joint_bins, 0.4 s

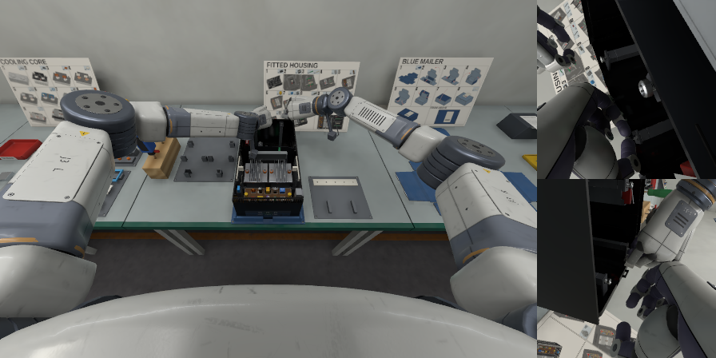R joints 73 30 -80 64 116 -31 -113, 764 -92 164, 79 16 -59, -20 98 0, 9, tips 17 30 107, 18 64 108, 6 44 74, -10 40 66, -21 39 60. L joints 89 17 -116 74 19 -37 23, 758 55 132, 75 40 -53, -42 90 8, 0, tips 18 -35 106, 19 -53 108, 6 -44 66, -10 -42 58, -22 -41 53. Torso joints 674. Base. Head 0 54. Camera 122 0 610, 58 0 -81, 0 -100 0

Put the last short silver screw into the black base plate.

128 128 128 128 128 128 128 25 128 128 128 128 128 128 128 128 128 128 128 128 128 128 128 128 129 128 129 128 128 128 0 128 128 128 128 129 127 128 127 127 128 127 127 128 128 128 128 128 128 128 128 128
